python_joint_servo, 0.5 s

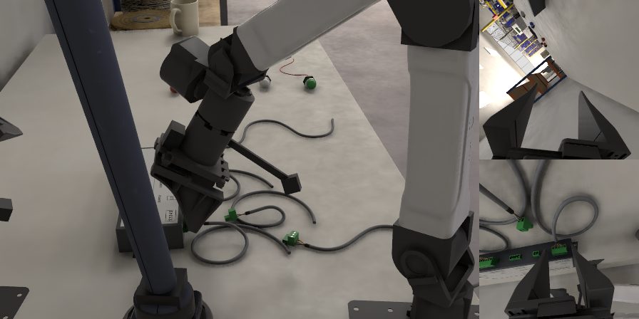R joints 57 4 122 30 70 -37, 214 3 887, -8 51 -86, -99 -16 0, 43. L joints -36 -82 169 23 51 28, 268 300 960, 96 -7 -27, -12 76 -63, 75. Camera -453 -134 1346, 87 9 -48, 9 -100 -3
right.servo_j([1.003, 0.064, 2.134, 0.522, 1.224, -0.648])
right.gripper.move(0.043)
left.servo_j([-0.633, -1.437, 2.953, 0.409, 0.892, 0.491])
left.gripper.move(0.075)

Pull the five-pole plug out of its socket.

right.servo_j([1.005, 0.065, 2.134, 0.520, 1.224, -0.646])
right.gripper.move(0.015)
